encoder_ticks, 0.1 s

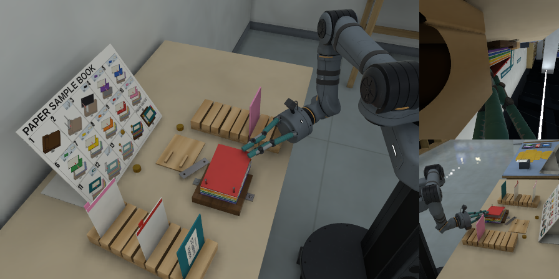R joints -23 97 86 117 46 86 -83, 493 25 86, 76 63 -16, -58 56 -59, 16. Torso joints 846. Base. Camera 514 709 832, 9 -69 -72, -99 -13 0
1790,3151,3021,3382,2572,3030,1099,16,846,0,0,2048

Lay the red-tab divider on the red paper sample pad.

1827,3163,3018,3375,2527,3014,1123,16,846,0,0,2048
